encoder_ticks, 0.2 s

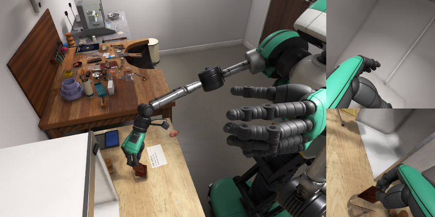R joints 68 11 -57 37 81 -50 -40, 676 -47 127, 9 10 -99, 63 76 14, 0, tips 14 45 122, 22 55 125, 7 57 124, -10 42 56, -22 42 51. L joints 57 16 5 126 11 -87 77, 499 267 659, 86 -50 -11, -50 -81 -31, 96, tips 15 12 123, 21 -106 124, 4 -106 125, -13 -107 122, -28 -104 102. Torso joints 392. Camera 645 467 854, -13 -74 -66, -97 22 -5
2819,2169,1396,2473,2972,1482,1594,0,14,45,122,22,55,125,7,57,124,-10,42,56,-22,42,51,2699,2234,2108,3479,2173,1061,2922,96,15,12,123,21,-106,124,4,-106,125,-13,-107,122,-28,-104,102,392

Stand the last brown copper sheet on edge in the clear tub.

2806,2184,1386,2509,2954,1498,1612,0,16,56,118,22,45,121,6,49,120,-11,43,55,-21,41,52,2699,2234,2108,3479,2173,1061,2922,96,15,12,123,21,-106,124,4,-106,125,-13,-107,122,-28,-104,102,392
